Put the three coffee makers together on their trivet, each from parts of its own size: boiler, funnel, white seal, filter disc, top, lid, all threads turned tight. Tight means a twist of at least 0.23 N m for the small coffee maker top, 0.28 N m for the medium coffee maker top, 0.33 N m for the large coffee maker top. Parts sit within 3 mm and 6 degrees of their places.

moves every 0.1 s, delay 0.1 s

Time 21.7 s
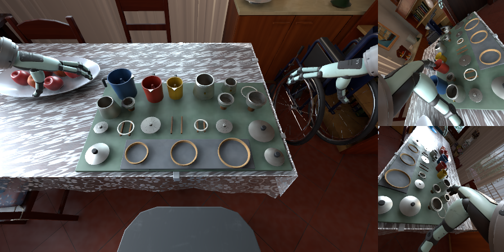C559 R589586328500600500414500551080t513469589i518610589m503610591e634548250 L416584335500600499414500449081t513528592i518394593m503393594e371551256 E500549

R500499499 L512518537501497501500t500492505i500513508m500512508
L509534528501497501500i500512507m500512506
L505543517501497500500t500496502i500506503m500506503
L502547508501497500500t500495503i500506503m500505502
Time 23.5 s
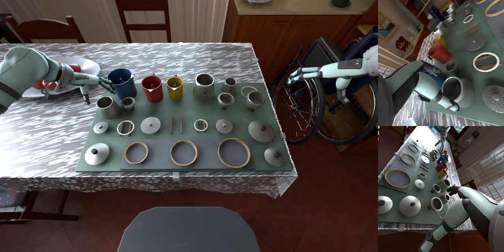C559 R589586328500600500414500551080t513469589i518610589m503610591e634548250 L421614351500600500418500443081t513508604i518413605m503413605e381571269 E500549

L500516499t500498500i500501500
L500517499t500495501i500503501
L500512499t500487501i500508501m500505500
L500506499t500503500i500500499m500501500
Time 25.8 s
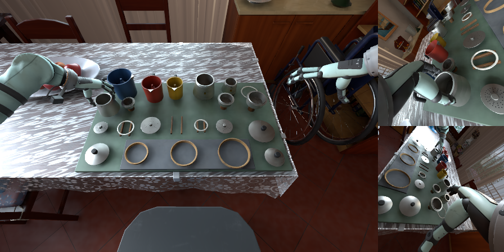C559 R589586328500600500414500551080t513469589i518610589m503610591e634548249 L422616350499600500417500444058t512496605i518425606m503425605e381572269 E500549

L539484475500509499500
L545493471500511499500
L546497470499511500500
L546498471499510500500
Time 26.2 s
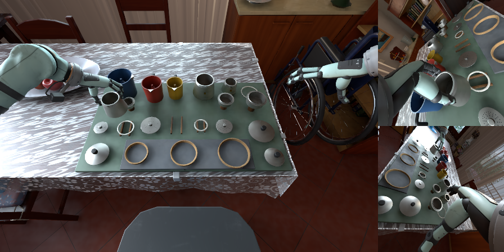C559 R589586328500600500414500551080t513469589i518610589m503610591e634548250 L434608343499600501412500453058t512496605i518425606m503425605e380570269 E500549

L547498470500511499500
L547498470500511499500
L547498470499510499500
L547498470499511499500
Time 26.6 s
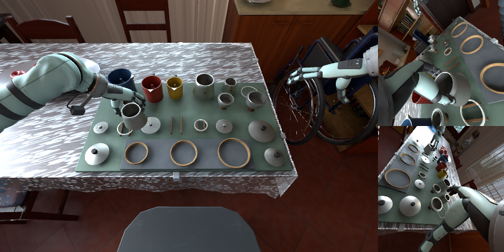C559 R589587328500600500414500551080t513469589i518610589m503610591e634548250 L457608329499600501405499470058t512496605i518425606m503425605e383572273 E500549

L546499470500511499500
L546499470500510499500
L546498471500510499500
L546498471500511500500e531513522
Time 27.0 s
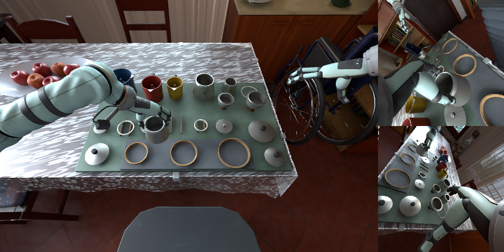C559 R589587328500600500414500551080t513469589i518610589m503610591e634548250 L477609316500600500401500485058t512496605i518425606m503425605e391576280 E500549

L543501472500510500500
L531513479500508499500
L517522488500505499500
L506518494
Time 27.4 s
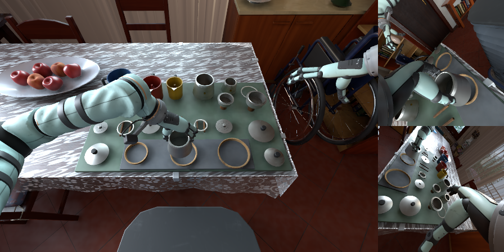C559 R589587328500600500414500551080t513469589i518610589m503610591e634548250 L494610306499600501400499498058t513495605i518425606m503425605e403581288 E500549

L500508497500501499500
hold
hold
hold
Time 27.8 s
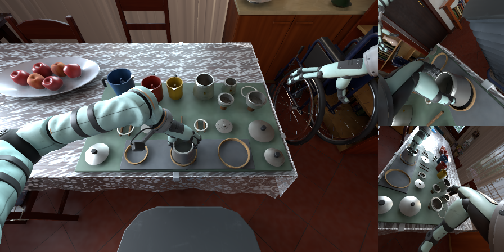C559 R589586328500600500414500551080t513469589i518610589m503610591e634548250 L497617303500600500400500502058t513496605i518425606m503425605e405586286 E500549

hold
hold
L498498500
hold
hold
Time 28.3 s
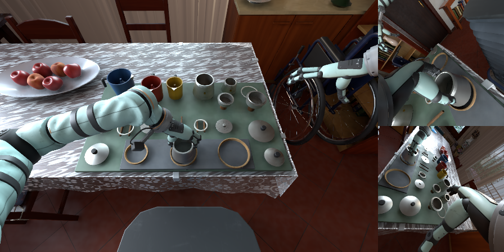C559 R589587328500600500414500551080t513469589i518610589m503610591e634548250 L497617304500600500400500502058t513496605i518425606m503425605e405585286 E500549

hold
hold
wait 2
L499503499501500501500
L499507499502500501500
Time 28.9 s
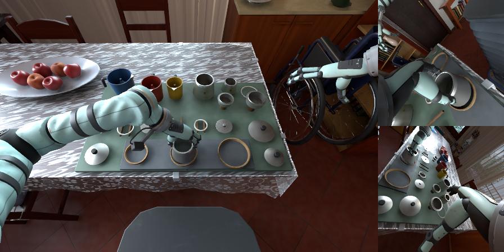C559 R589587328500600500414500551080t513469589i518610589m503610591e634548250 L497617304500600501400500502058t513496605i518425606m503425605e405585286 E500549

L499506499
L499504499
L499503500
L499502500t502478498i499515499m501507499
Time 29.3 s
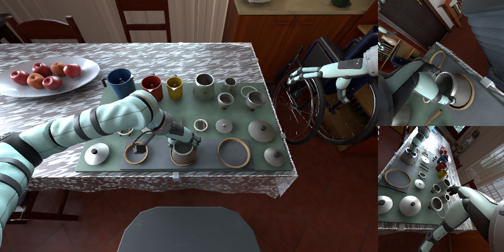C559 R589587328500600500414500551080t513469589i518610589m503610591e634548250 L497620304499600502400499502058t513496605i518425606m503425605e405587285 E500549

Lt500493500i500505500m500502500
Lt500501500i500499500m500499500
Lt500501500i500499500m500499500
Lt500501500i500498500m500498500
Lt500501500i500498500m500497500
Lm500498500
hold
Lt500502500i500498500m500496500
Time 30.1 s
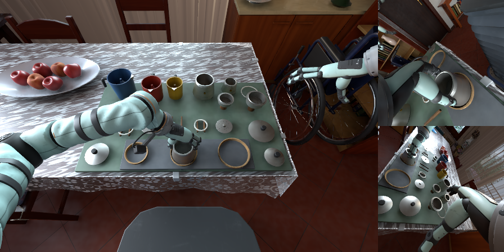C559 R589587328500600500414500551080t513469589i518610589m503610591e634548250 L497621304499600502400499502065t513499605i518421606m503421605e405588285 E500549

Lt500503500
Li500498500
Lt500502500
Lt500502499i500499500
hold
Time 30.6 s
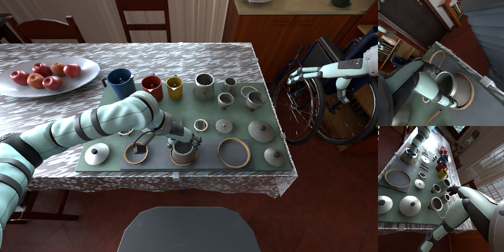C559 R589587328500600500414500551080t513469589i518610589m503610591e634548250 L497621304499600502400499502072t513502605i518419606m503418605e405588285 E500549

hold
R493492506500502500500t500502502i500497502m500497502 L499486499
R486487516500505500500t500508507i500492507m500492507 L498473500500499500500t500497500i500502500m501503500
R477491528500508500500t500511509i500489509m500488509 L491462504500496500500t500491500i500508500m500508500
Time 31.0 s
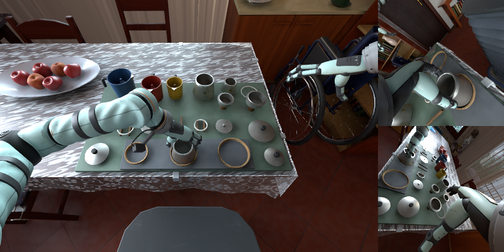C559 R587585330500600500415500552080t513470590i518609591m503609592e633549251 L497617304499600502400499502073t512503604i518418606m503418605e405586286 E500549

R468496538500510500500t500510507i500489508m500488508 L481456509499493500500t500487500i500511500m500512500e485471506
R463497543501511500500t500507504i500487508m500487508 L469462515499493500500t500488500i500511500m500512500e477474496
R463498543501511500500i500487507m500488506 L459474520500493500500t500488500i500511500m500512500
R463499542501511500500t500504502i500488505m500488503 L453485522500493500500t500488500i500511500m500512500
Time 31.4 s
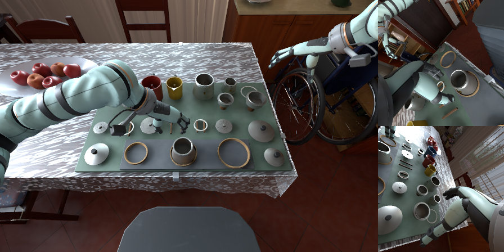C559 R574584347500600499424501564080t513481599i518594601m503594603e626554268 L487601310499600502400499492047t513490604i518430606m503430605e398575287 E500549

R463501542502511500500t500505503i500489503m500490501 L451493523499493500500t500490500i500512500m500511500
R464506542502511500500t500507504i500498501m500495500 L451497525499493500500t500498500i500503500m500501500
R466513540501512500500t500507503i500497500m500497500 L451499525500493500500t501488498i499509498m500505499
R470523537501512500500t500507502 L451499525500492500500t500498500i500502500m500503500
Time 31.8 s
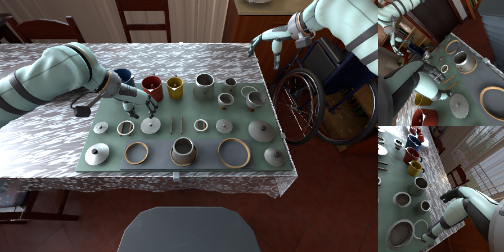C559 R559586366500600499435501576080t513487602i518585605m503583605e612557286 L466599321499600501402500481028t513481604i518441606m503440605e386568278 E500549

R474533532502511500500t500505502 L451499525500492500500t501494498i500507498m500504499
R480542524502511500500t500506501 L452499524500493501500t501485495i500511497m500507498
R486547517502511500500 L452499524500493501500t500502500i500499500m500500501e494499491
R492547509501510500500 L452498524500492500500t499506502m500498501
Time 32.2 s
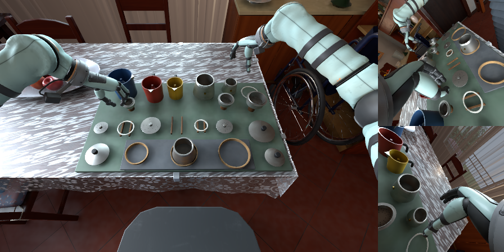C559 R549602379500600499449501586075t513494604i518582605m503582605e598563296 L444599332500600500405500470007t514469602i518451603m503446604e379564270 E500549

R497541503501508500500t500501500i500498500m500499500 L452499524500492500500
R499526500501505500500t500506501i500494501m500497500 L452499525501493501500i500497501
R500511499t500500499i500501500m500500501 L453499525500493501500
Rt500499499i500502500m500501500 L453498524500493501500
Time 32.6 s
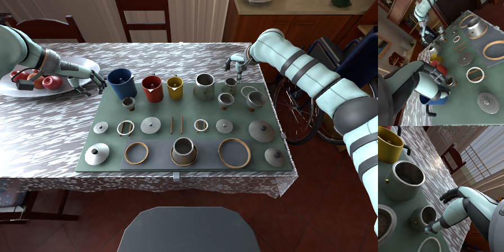C559 R547616381500600499457501590070t513498605i518579605m503581605e593571296 L425599342500600500408501461021t512477604i518444605m503443605e378563267 E500549

R501500498 L455500523500493501500
L465505518500494501500
L478508512501495501500
L490506505
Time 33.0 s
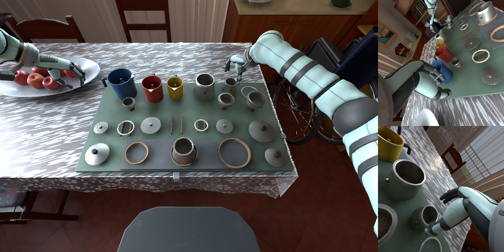C559 R547617381500600500458500591072t513497604i518581605m503582605e593572296 L405600353501600499413501451022t512478604i518444605m503443605e380563271 E500549

hold
L502499499500500501500
hold
hold
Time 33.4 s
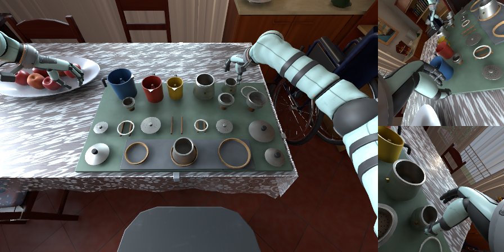C559 R547617381500600500458500591072t513497604i518581605m503582605e593572296 L403602354500600500413500450022t512478604i518444605m503443605e380564272 E500549

L501498499
L502498499
L503497499
hold
hold
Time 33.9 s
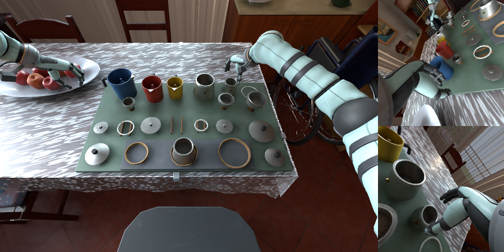C559 R547617381500600500457500591072t513497604i518581605m503582605e593572296 L403602354500600500413500450022t512478604i518444605m503443605e381564272 E500549

hold
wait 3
R501505499t500504500i500499500m500499500
R501512499t500512501i500494501m500496500
R501517498t500504500i500498500m500498500
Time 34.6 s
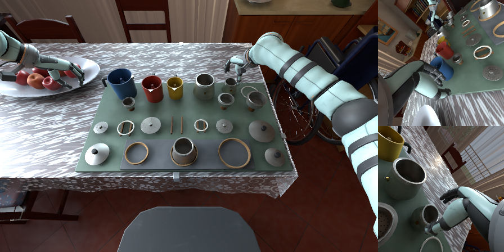C559 R547619381500600499458500591069t513499604i518581605m503581605e592572296 L404602354500600500413500450022t512478604i518444605m503443605e381564272 E500549

R501517499t500499500i500499500m500498500
R502512499
R501506498
hold
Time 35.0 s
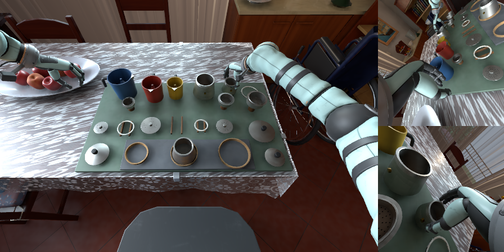C559 R548626381500600499457500591065t513501604i518578606m503579605e591576295 L404602354500600500413500450022t512478604i518444605m503443605e381564272 E500549

hold
Rt500503500i500498500m500497500
Rt500509500i500493500m500491500
Rt500512500i500489500m500488500
Rt500501500i500501500m500499500
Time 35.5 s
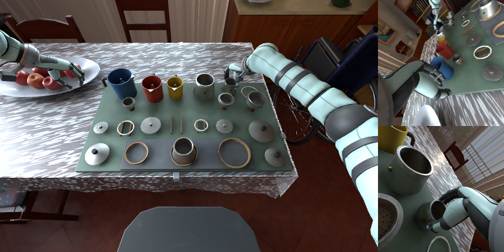C559 R548626381500600500457500591055t513505605i518574606m503573605e591576295 L404602354500600500413500450022t512478604i518444605m503443605e381564272 E500549

Rt500508500i500497500m500499500
Rt501519498i500490499m500496499
Rt502531494i499480498m500490499
Rt502529493m500490498
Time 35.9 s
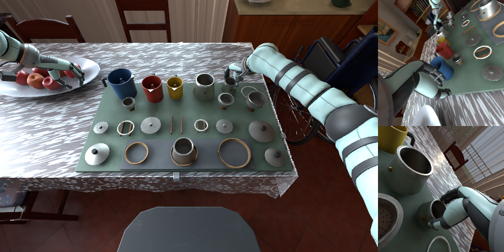C559 R547626381500600500457500591049t513510605i518571606m503571605e591576295 L404602354500600500413500450022t512478604i518444605m503443605e381564272 E500549

Rt502531492i499478496m500487498
hold
hold
Rt502529493i500480497
Rt501526494i500482497m501490498
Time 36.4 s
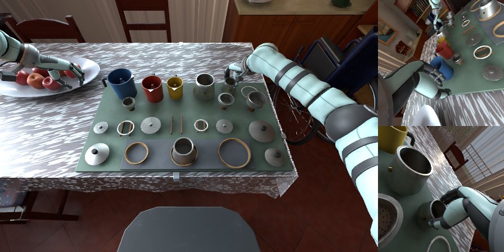C559 R547626381500600500457500591046t513511605i517570605m503570605e591576295 L404602354500600500413500450022t512478604i518444605m503443605e381564272 E500549

Rt501523495i500485498m501491498
Rt500521496i499486499m501492499
Rt500519497i499488499m501493499
hold
hold
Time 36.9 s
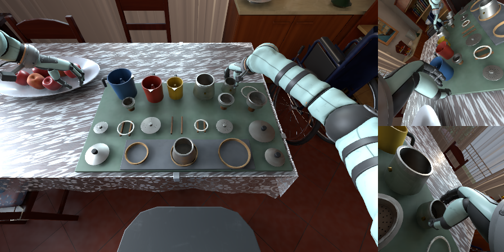C559 R547626381500600500457500591047t513510605i518571606m503570605e591576295 L404602354500600500413500450022t512478604i518444605m503443605e381564272 E500549

R501491499t501521496i500486498m500492498
R501481498501498500500t501526494i500483497m500490498
R497467495501495500500t502528493i499482497m500489498
R491456490500492500500t502529493
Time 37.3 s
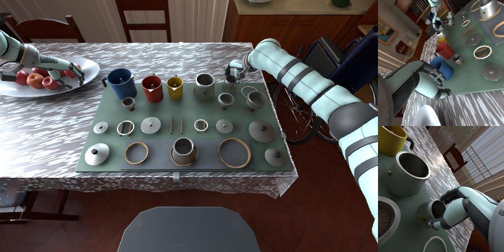C559 R547621381500600500455500590047t513510605i518570605m503570605e592575295 L404602354500600500413500450022t512478604i518444605m503443605e381564272 E500549

R482455482499490500500t502528493
R474459475499490500500t502526494i500483498m501490498
R466469470500490501500t501524495i500485498m501491498
R461480466500489501500t501522496i500486499m501492499
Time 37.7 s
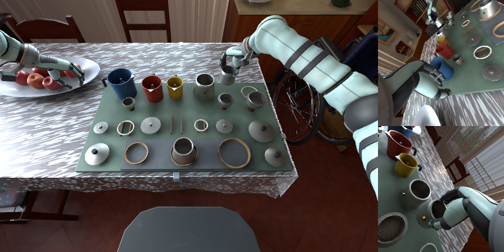C559 R538603373500600501443500582047t513510604i518570605m503570605e596568296 L404602354500600500413500450022t512478604i518444605m503443605e381564272 E500549

R459488463499489500500t501520497i499487499
R458493462499489500500t501519497i499488499m500493499
R458497462499489501500
R458498462499489501500
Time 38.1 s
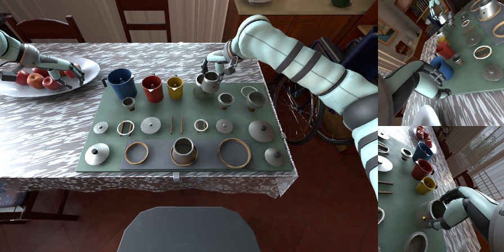C559 R522600360500600500432500574047t513510604i518570605m504570605e595567296 L404602354500600500413500450022t512478604i518444605m503443605e381564272 E500549

R458498462500489500500t502522496i499486498m500491498
R458498462500489500500t502525495i499484498
R458498462499490501500t502526495i499483498m501490498
R458498462499490501500
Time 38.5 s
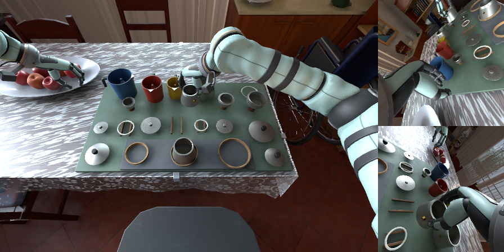C559 R501600342500600500420500560047t513510604i518570605m503570605e588568299 L404602354500600500413500450022t512478604i518444605m503443605e381564272 E500549

R459498462500489500500 L501498499
R459497463500489500500
R459498463500489501500t502525495i500485498m500491498
R459499463500490501500
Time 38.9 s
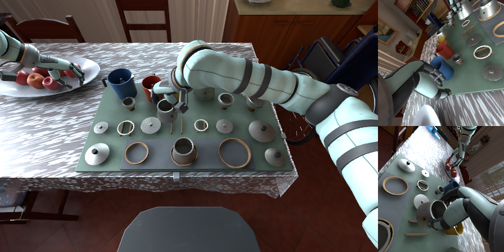C559 R482600326500600500411500546047t513510604i518570605m504570605e576569303 L404602354500600500413500450022t512478604i518444605m503443605e381564272 E500549

R460502463500490501500
R461507464499489500500
R464518467500489500500t501524495
R470529472500490501500
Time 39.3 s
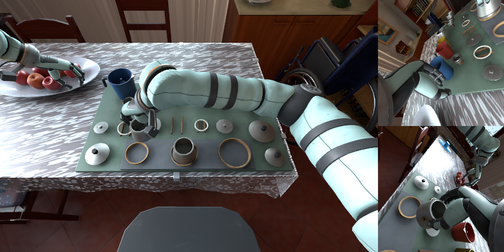C559 R466602312500600500406500533047t513510604i518570605m503569605e561570304 L404602354500600500413500450022t512478604i518444605m503443605e381564272 E500549

R482535482500491501500
R492534491500493501500
R498523496500496501500t501523496i499486498m501492499
R501510498
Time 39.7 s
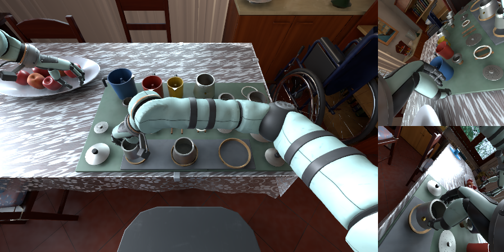C559 R457618303500600500402500520047t513510604i518570605m503570605e553579300 L404602354500600500413500450022t512478604i518444605m503443605e381564272 E500549

hold
Rt501522496
hold
hold
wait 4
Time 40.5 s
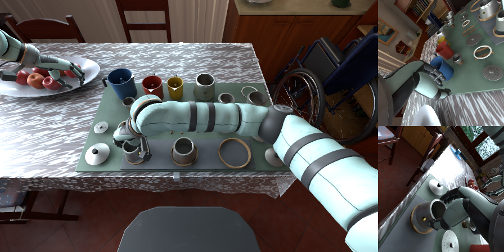C559 R457619303500600500402500519047t513510604i518570605m504570605e553581299 L404602354500600500413500450022t512478604i518444605m503443605e381564272 E500549

hold
R501503499502500499500
R501507500
R501508500502500499500
R501506499
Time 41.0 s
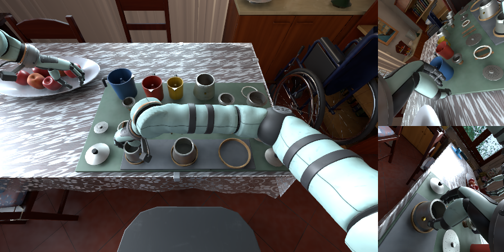C559 R457622304501600502402500519047t513510604i518570605m504570605e553582299 L404602354500600500413500450022t512478604i518444605m503443605e381564272 E500549

R501503499
R501502499t501516498i499490499m500494499
Rt500505500i500497500m500498500
Rt500499500i500501500m500501500
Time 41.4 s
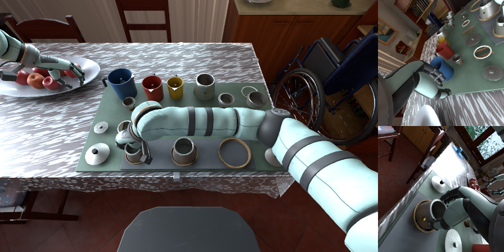C559 R457624304501600502402501519048t513510604i518570605m504570605e553583298 L404602354500600500413500450022t512478604i518444605m503443605e381564272 E500549

Rt500499500i500501500
Rt500499500i500502500m500502500
Rt500498500i500502500m500503500
Rt500494500i500505500m500506500
Rt500493500i500505500
Rt500496500i500503500m500503500
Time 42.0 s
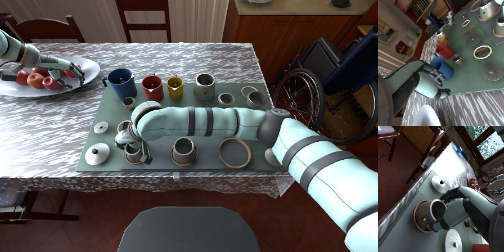C559 R457624304501600502402501519058t513504605i518575605m503575605e553583298 L404602354500600500413500450022t512478604i518444605m503443605e381564272 E500549

hold
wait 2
R501486499 L509492499500504502500
R503472500t500502500i500497500m500497500 L519488499500508504500
R511460505500502500500t500508500i500492500m500492500 L533491499499512506500
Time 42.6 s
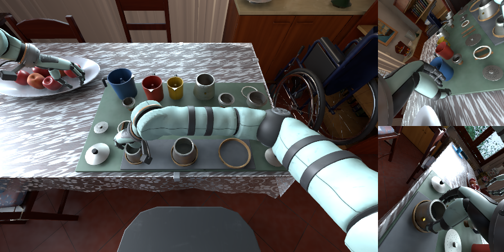C559 R457622304501600502402501519063t513502605i518577605m503577605e553582298 L405601354499600500412499452022t512478604i518444605m503443605e382564273 E500549

R520456511499505500500t500512500i500488500m500488500 L545495499498515508500
R531463517499505501500t500511500i500488500m500488500 L550497499498517508500
R541474523500505501500t500510500i500488500m500488500 L550499499499517508500
R547486527500505500500t500510500i500495500m500495500 L549504499499517508500
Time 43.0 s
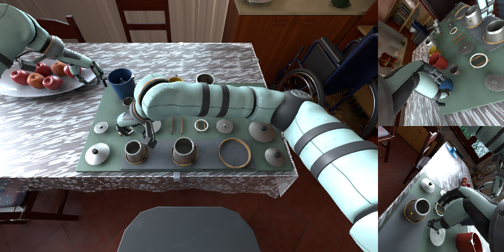C559 R465606309501600502403500525041t513512605i518566605m503566605e560573303 L422599354488599499405488472022t512478604i518444605m503443605e387563281 E500549

R549494529499505499500i500495500m500495500e541499495 L546511499498517508500
R549497529499505499500t500504500i500497500m500497500 L540521498498517508500
R549498529500505500500t500502499m500498499 L532530498499517508500
R548499528500505500500t500511497i499492498m500495499 L520533498499515507500
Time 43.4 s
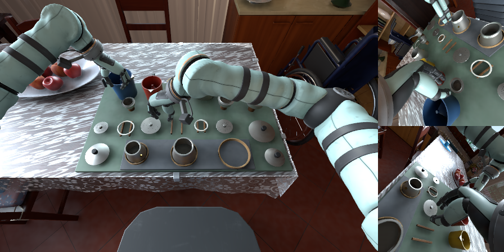C559 R483602320500600501405500531026t513520605i518559605m503559605e578571301 L439603354477597501403477495022t512478604i518444605m503443605e398565291 E500549

R548499528500505500500t500501500i500499500m500499500 L510531498499512506500
R548499528500505500500 L504520498500507503500
R548499528499505500500 L501508499
R548499528499505499500 L500501499
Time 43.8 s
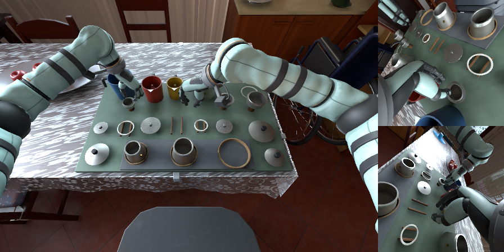C559 R506602334500600501408499539018t513524604i518555605m503556605e594569296 L447618354468595505407467516022t512478604i518444605m503443605e406571294 E500549

R548498528500505499500
R548498528500505500500
R546500528500505500500
R536505521500504500500
